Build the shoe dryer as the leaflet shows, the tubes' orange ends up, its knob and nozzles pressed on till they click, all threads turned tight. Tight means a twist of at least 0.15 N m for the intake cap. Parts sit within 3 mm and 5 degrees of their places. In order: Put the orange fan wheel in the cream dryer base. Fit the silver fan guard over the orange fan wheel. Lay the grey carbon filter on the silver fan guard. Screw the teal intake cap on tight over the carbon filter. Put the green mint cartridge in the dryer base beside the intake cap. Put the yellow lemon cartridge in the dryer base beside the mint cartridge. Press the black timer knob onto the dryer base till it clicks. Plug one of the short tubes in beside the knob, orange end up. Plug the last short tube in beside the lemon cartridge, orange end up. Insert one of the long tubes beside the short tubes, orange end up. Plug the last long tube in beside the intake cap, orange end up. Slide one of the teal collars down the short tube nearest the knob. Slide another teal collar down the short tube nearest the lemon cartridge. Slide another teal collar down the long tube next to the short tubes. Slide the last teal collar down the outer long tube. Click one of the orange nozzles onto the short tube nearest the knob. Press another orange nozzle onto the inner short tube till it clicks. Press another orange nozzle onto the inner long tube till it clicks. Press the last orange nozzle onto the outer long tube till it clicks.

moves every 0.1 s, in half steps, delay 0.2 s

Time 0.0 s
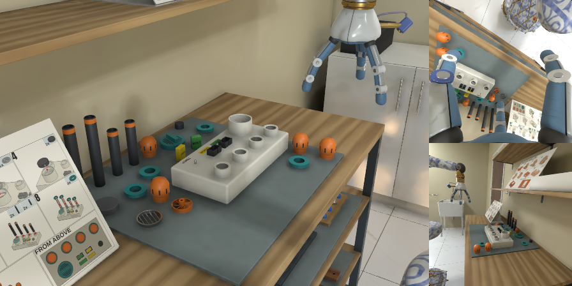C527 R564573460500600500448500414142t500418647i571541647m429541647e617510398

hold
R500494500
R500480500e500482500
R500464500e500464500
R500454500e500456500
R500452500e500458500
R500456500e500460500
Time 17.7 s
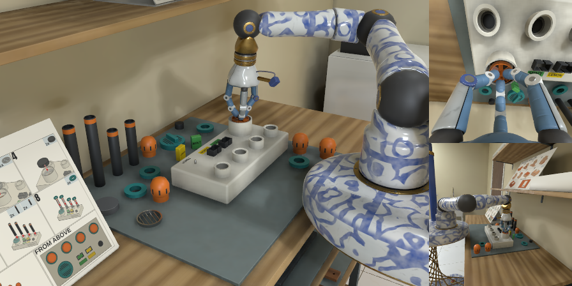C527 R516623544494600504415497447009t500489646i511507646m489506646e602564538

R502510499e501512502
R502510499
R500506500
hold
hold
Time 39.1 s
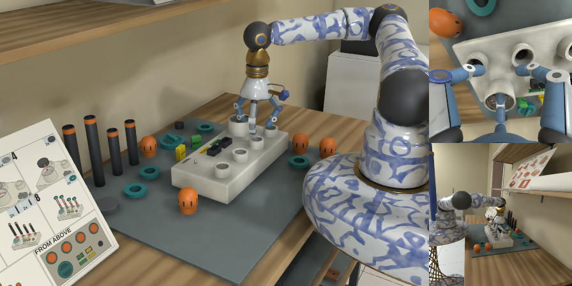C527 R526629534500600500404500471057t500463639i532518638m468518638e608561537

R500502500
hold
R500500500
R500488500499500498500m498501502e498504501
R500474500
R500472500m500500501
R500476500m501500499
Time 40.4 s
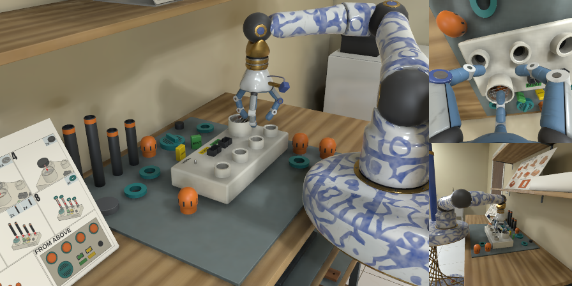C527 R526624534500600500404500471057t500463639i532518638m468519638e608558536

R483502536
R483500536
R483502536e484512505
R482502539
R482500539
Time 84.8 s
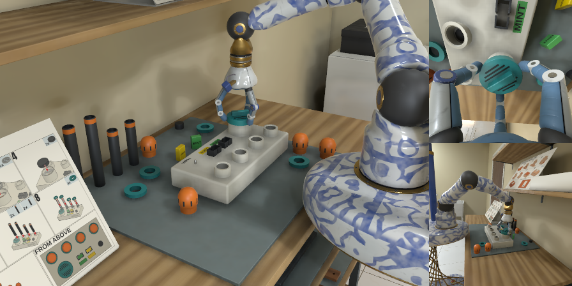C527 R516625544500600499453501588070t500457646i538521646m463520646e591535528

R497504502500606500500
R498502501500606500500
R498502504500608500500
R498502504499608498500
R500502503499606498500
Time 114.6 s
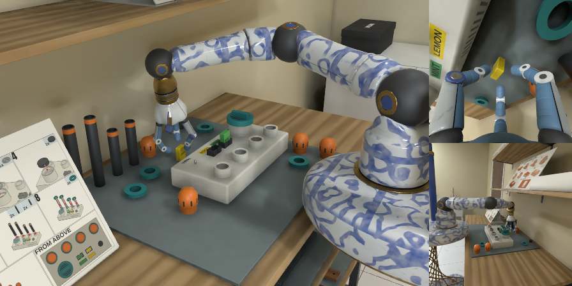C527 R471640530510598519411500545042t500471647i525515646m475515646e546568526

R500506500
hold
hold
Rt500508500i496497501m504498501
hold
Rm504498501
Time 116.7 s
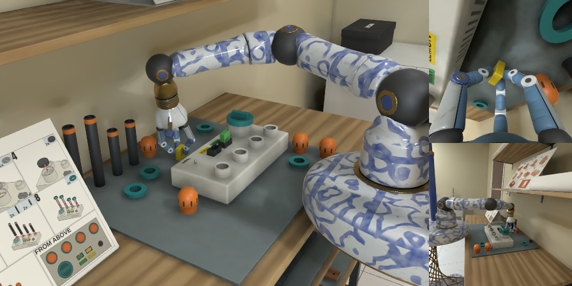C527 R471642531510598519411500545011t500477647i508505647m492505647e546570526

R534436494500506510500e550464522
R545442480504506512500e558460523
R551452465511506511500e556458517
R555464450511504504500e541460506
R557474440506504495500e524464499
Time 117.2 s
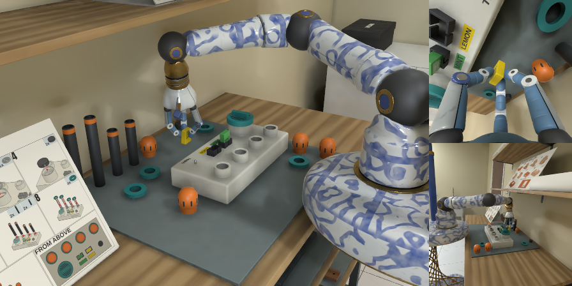C527 R478628529503598521413492549012t500479647i509506648m491506647e557561530

R555484444496504488500e516482501
R548494455486506485500e511498504
R534500471486506488500e505504504
R521504484491502492500e501504502
R509504493e501504502
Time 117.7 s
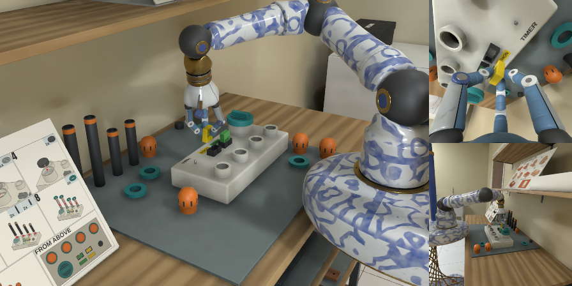C527 R493621515507597523415494552012t500479647i509506648m491506647e564554531

hold
hold
hold
hold
R502500499503502500500
R502502496508502504500
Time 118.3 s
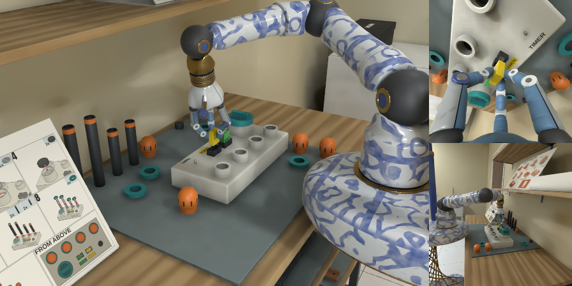C527 R496622513511598519415499553012t500479647i509506648m491506647e565554532

R501502494511500507500
R502502496512500506500
R502502496512502506500
R501504494513502507500
R502504496512500506500
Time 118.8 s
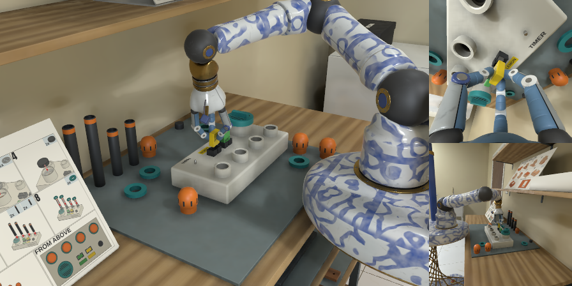C527 R496623512507596527416491553012t500479647i509506648m491506647e565552531

R503504498509500505500
R502506499505500504500
R502508499503500500500
R499506496
R501504492
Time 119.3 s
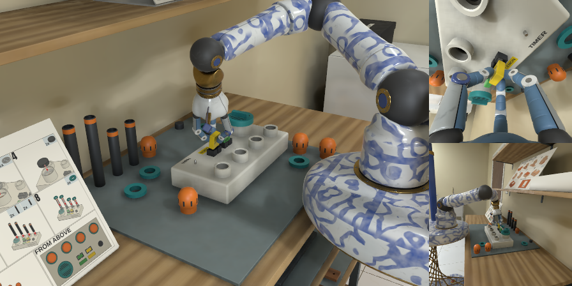C527 R497624512503594535417483553012t500479647i509506648m491506647e564550530

R501502494497500500500
R500502500492500496500e502514506
R498504504488500494500
R496504505487500493500
R498504504487500493500
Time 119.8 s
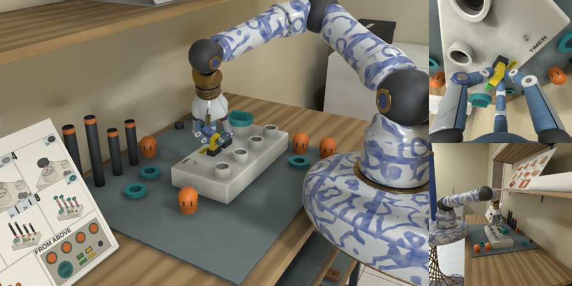C527 R497625511505595532416486553012t500479647i509506648m491506647e564552530

R498504504487500493500
R498504507488500494500
R498506507488500494500
R498506504492500496500
hold
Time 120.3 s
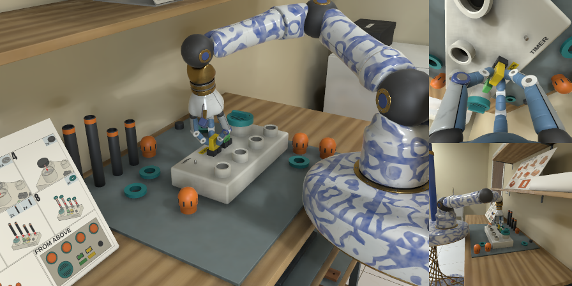C527 R496626512511597520416498554012t500479647i509506648m491506647e564555532

R500502500
hold
hold
R498502501497500500500t500500501
R500506503493500498500
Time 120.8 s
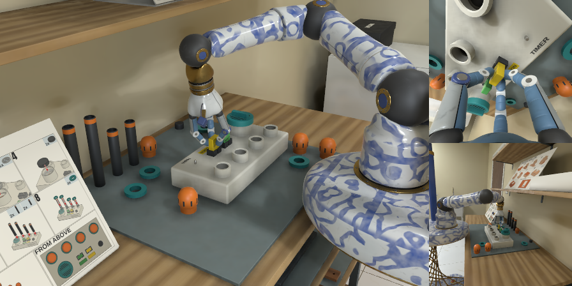C527 R496627512512598518416501554012t500479646i509506648m491506647e564556532

R501510504
R501510502501500504500t500503498
R502510499503500508500t500506496e509508505
R502510499505500506500t500507495m501498499
R500508500504500505500
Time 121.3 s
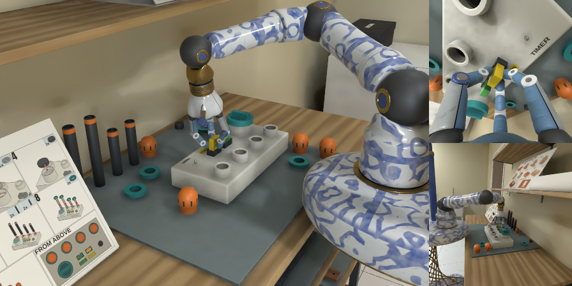C527 R496629513511598516416501554013t500477647i509505647m490505647e564557532

R501506502502500503500t500503501
R501506502t500504501i502498501
Rt500506501
Rt500509499i503499501
Rt500510498
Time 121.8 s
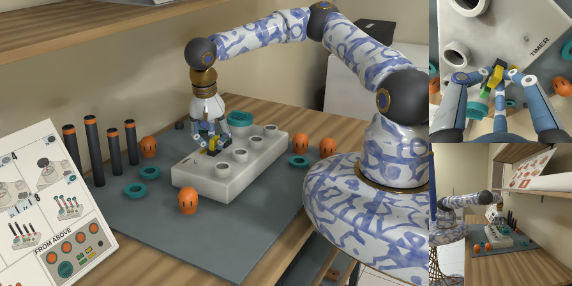C527 R496629512508598518416497554012t500477648i508504646m490505647e566558533

Rt500511495
Rt500489498i508505499m491504499
Rt500489497i509504499
Rt500488497i509504499m491503499
Rt500491501i509504499m490506500
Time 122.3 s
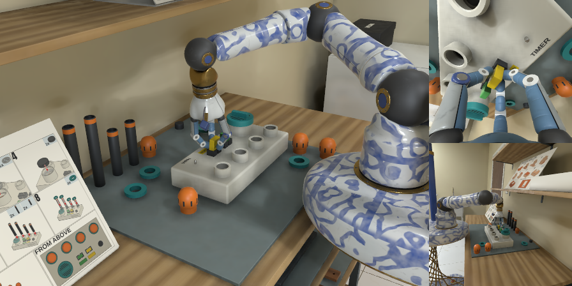C527 R496630513508598518416497554017t500474647i509506644m487507646e566558533

Rt500497502i510505500m490506501
Ri512506502m493505502
Rt500503501i516509504m497503501
Rt500504500i508505503
Ri502502502
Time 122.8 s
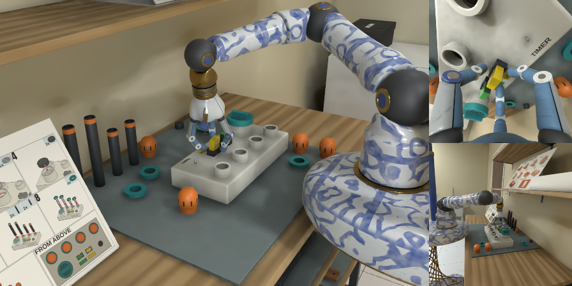C527 R496630513508598518416497554044t500465648i523512644m474514647e566558533

Rt500503499
Ri497499500
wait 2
R500498500t500501500i499499500m501500500
R500496500
R500494500
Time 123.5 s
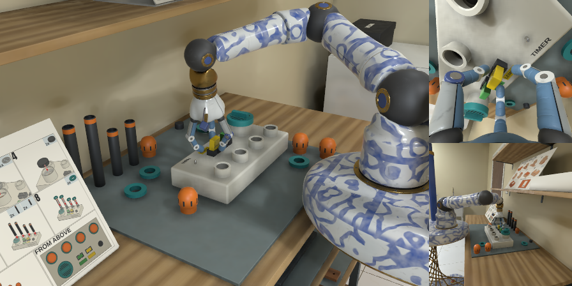C527 R496630513508598518416497554044t500470647i526515646m474515647e566558533

R500492500i499500500
R500486500
R500476500
R502464499502500499500e502484496
R502458496503500498500e494482492
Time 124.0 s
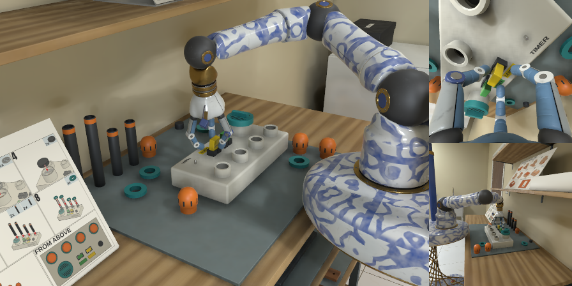C527 R496628513508598518416497554042t500470647i525515646m475515647e566557533

R501470489507500492500
R501488484511500489500
R498496494511500491500
R498500507508500491500
R497504510505500494500
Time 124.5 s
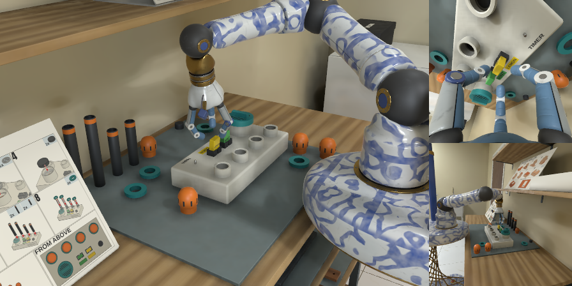C527 R496620511513596523416498554042t500471647i525515646m475515647e563552530

R495506506502500496500
hold
R501500502
hold
hold
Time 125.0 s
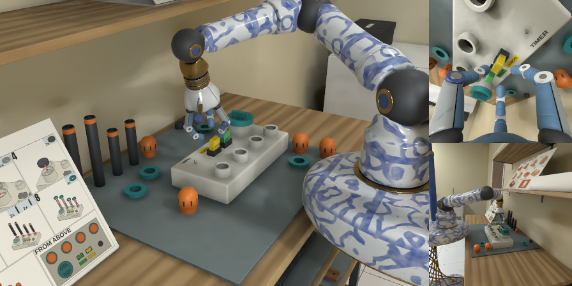C527 R495621512517595527416500554042t500471647i525515646m475515647e559551528

hold
R500514500
R500528500
R500530500e496518505
R500524500500498500500e496520505
R500512500e500510503
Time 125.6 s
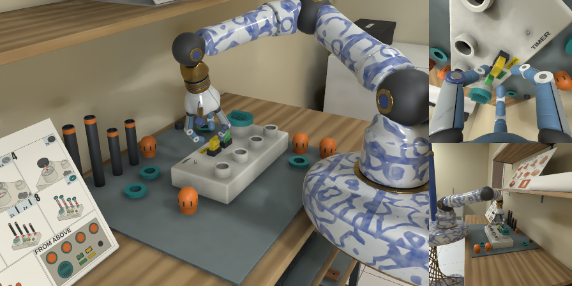C527 R496624513517595527416500554042t500471647i525515646m475515647e559552529

R502506499
hold
hold
hold
Rt500509500i496498501m504497501
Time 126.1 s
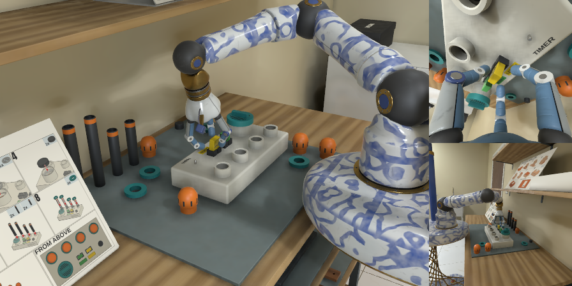C527 R496627512517595527415500553042t500471647i525515646m475515647e558555529

hold
Ri496497501
Rt500504499i496497501m504498501
Rt500503499i496497501m504498501
Rt500503499i496498501m504498501
Rt500502498i495498500m505497499
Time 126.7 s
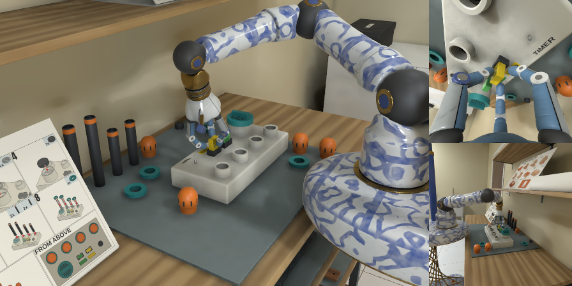C527 R496627512517595527415500553030t500479647i521512648m479512648e558555529

Ri494497500m506496499
Rt500500499i494496499m507496498
Rt500499500i494496498
Rt500498502i493495497m507496498
Ri492495496m507495497
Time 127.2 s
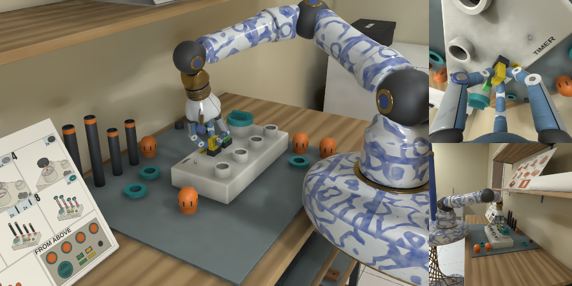C527 R496627513517595527415500553019t500480645i514508649m485509649e558555529

Rt500500502i493494496m506495497
Rt500503501i493494497m506494497
Rt500505499i494494497m506495497
hold
hold
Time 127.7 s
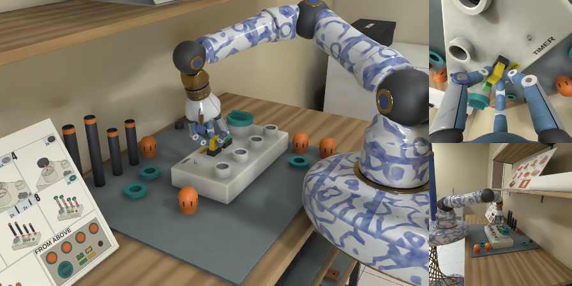C527 R496627512517595527415500553010t500476649i507504646m493504646e558555529

Rt500505496i498499499m503500499
R500502500494498502500t500507493m504499498
R500506500488494504500t500508492i497498498m504499498
R500506500486494505500t500511492i496497497m502499499
R499506498486494505500t500511495i495494496m503496498
R500506497486494505500t500511499i495491496m504494497
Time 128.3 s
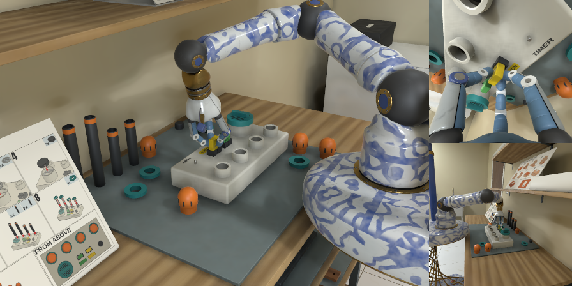C527 R496628513515596523414501552009t500478645i506505646m494505646e560556530

R500504497489494506500
R500504500492496503500
Rt500499501i500496499m503496498
Rt500499502i500493499m505494497
Rt500499501i500491497m507492495
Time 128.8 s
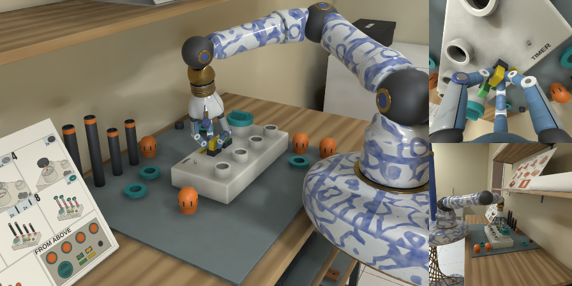C527 R496629512510599514412502547009t500480646i505506646m492506647e565558533

R499500498t500502500i500490497m509492494
Rt500505498i500490496m511492493
Rt500509496i499490497m512494493
hold
R500500500t500506497i498500500m501502500
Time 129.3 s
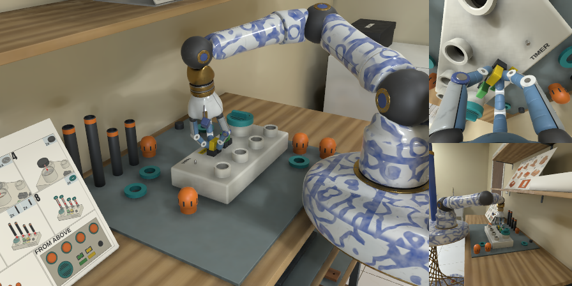C527 R495629512510599513412503547009t500475648i506503645m494502646e565559533

Rt500508496m500501500
Rt500511495i496500499
Rt500512495i496498499
Rt500513495i496496498
Rt500502497i505502499m492504500
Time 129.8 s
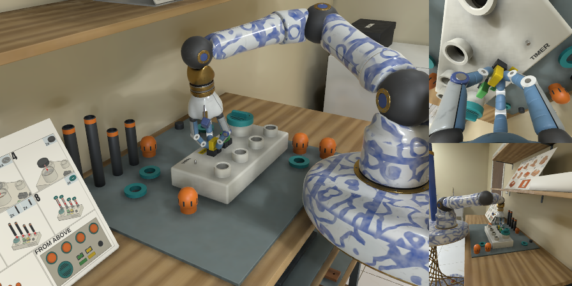C527 R495629512510599513412503547009t500478646i506505646m493505646e565559533

Rt500493497i509504499m491503499
Rt500488497i509503499m490502499
Rt500484499i510502499m491504499
Rt500493502i510504499m489506500
Rt500501503i512506501m491506501
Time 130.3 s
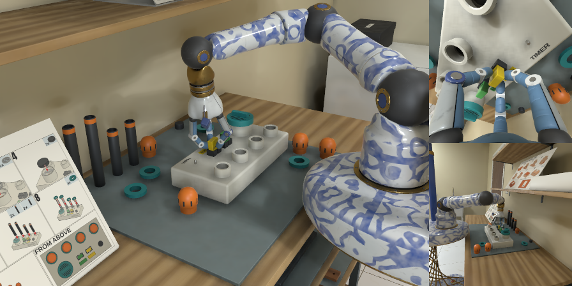C527 R495630512510599513412503547022t500473643i511509645m485508646e565559533

Ri510506502
Rt500504501
Ri503501501
hold
hold
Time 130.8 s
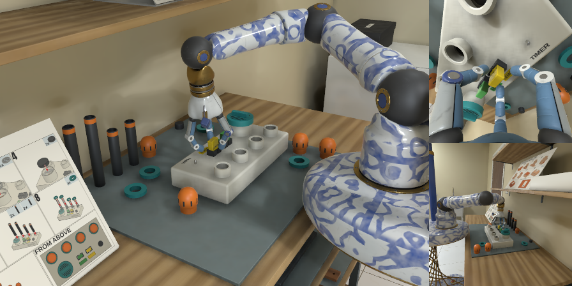C527 R495630512510599513412503547044t500469646i525515646m474514646e565559533

R500498500506504495500
R499498498514506489500
R498498497515506486500e461494482
R499498498515506486500
R498500501513506487500
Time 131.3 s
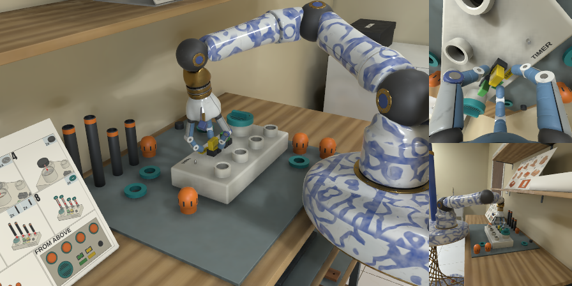C527 R495629512516597519413504550044t500470646i526515646m474514646e562557531

R497500500511504489500e468484479
R499498498508502494500
hold
hold
hold
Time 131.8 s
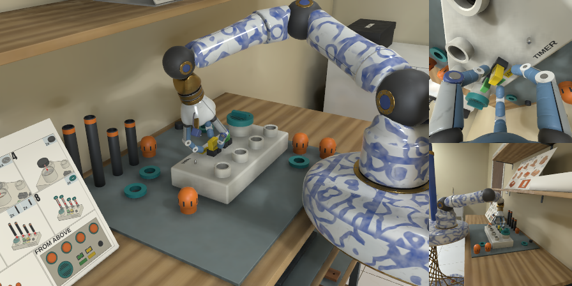C527 R495629512525593528416507554044t500470646i526515646m474515646e553555527

Rt500507501i496498501m504498501
hold
Rt500508500i496498501m504498501
Ri496498501m504498501
Ri496498501m504498501
Rt500503500i496498501m504498501
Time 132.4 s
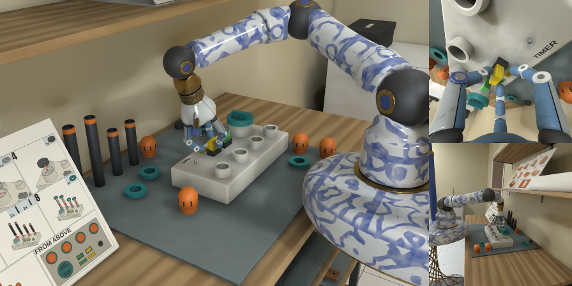C527 R495629512525593528416507553035t500477647i523513647m477513647e553555527

Rt500504499i496498501m504498501
Rt500505499i495497501m505497500
Rt500505498i495497499m506497499
Ri493496498m507496498
Rt500505497i493496497m507496498
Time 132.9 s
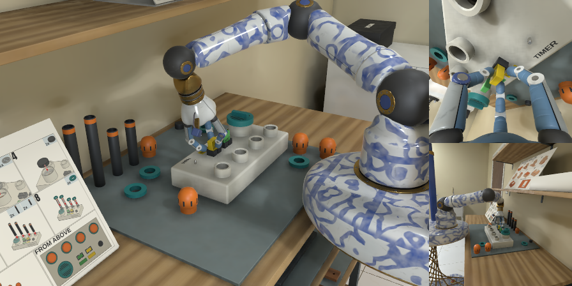C527 R495629512525593528416507553025t500479647i518510649m482510649e553555527

Rt500504497i493496498m507496498
Ri494495498m507496498
Ri496495499m506495498
Ri498496499m503496498
R503500500500502503500t500505499i500496499m500497499
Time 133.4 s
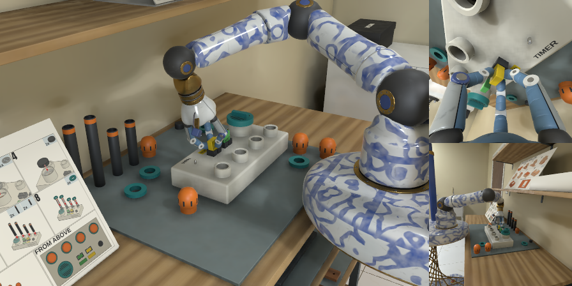C527 R495629512525593528416507553013t500479646i510507647m491507647e553555527

R503500500499502508500i501496500m499497500
R504498499499500511500t500506500i502497500m498497500
R504500499500500510500
R503500500499500506500
hold
